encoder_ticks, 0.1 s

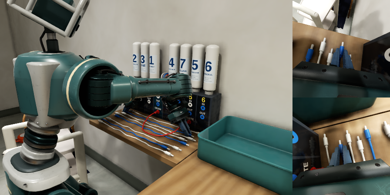R joints 86 18 -113 68 -108 95 -36, 541 -237 796, 0 -60 -80, -100 0 0, 12. L joints 91 15 -123 67 -99 90 -35, 543 233 796, 0 60 -80, 100 1 0, 11. Torso joints 338. Base. Camera -287 -740 1273, 69 66 -29, 69 -73 -1
3022,2257,765,2825,824,3134,1633,12,3078,2219,654,2812,922,3070,1646,11,338,0,0,2048

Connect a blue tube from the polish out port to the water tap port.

3040,2271,767,2865,824,3143,1636,0,3099,2234,654,2853,920,3076,1649,0,338,0,0,2048
